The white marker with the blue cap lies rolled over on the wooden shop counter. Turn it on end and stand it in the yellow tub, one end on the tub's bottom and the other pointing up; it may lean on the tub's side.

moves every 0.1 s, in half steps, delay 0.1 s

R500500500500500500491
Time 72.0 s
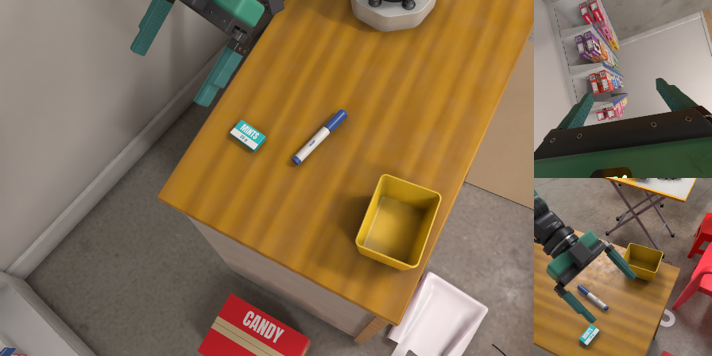C567 R456620331441547434572495431110

R507510503504500495500
R518526508509500489482
R536546517517500479500
R553568524523498471491
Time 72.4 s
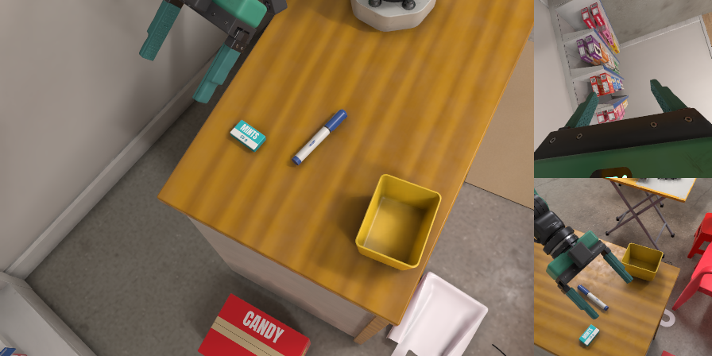C567 R457623331443551435572494431092

R569584533527498466500
R580596538531498463491
R586602543531498463500
R592604545530498465490
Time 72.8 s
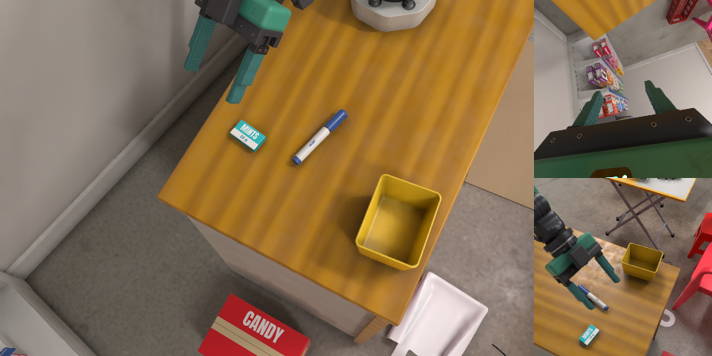C567 R468636337454569444571491431074

R595604548529498467500
R597604547528498469491
R597606547527496472500
R596606545525496476491
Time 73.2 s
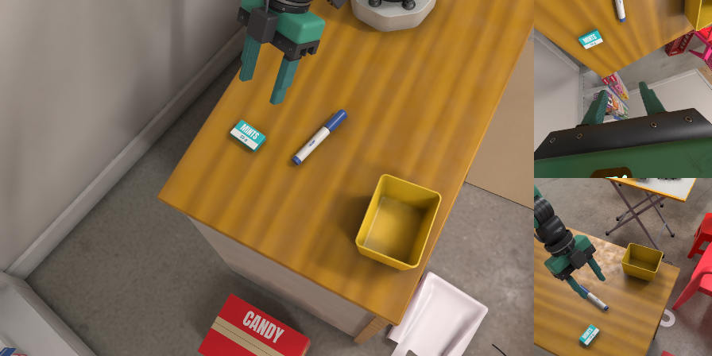C567 R485655345470585457570489430055

R594608544525496478500
R592608543522496479491
R590612540521496481500
R584616537520496484500
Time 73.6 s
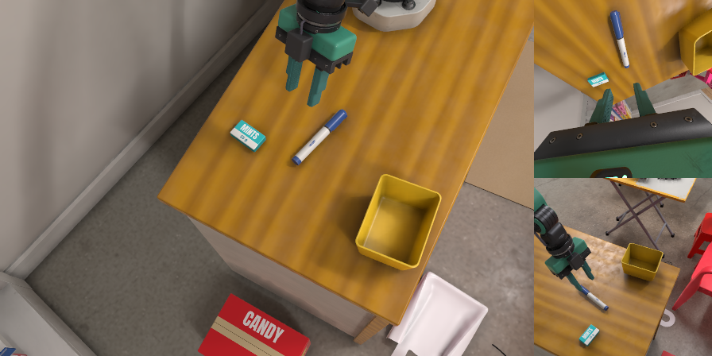C567 R498670351480592467571490430037

R574612531517496485500
R560604523514498488500
R546586515510500491500
R531568509509500493500
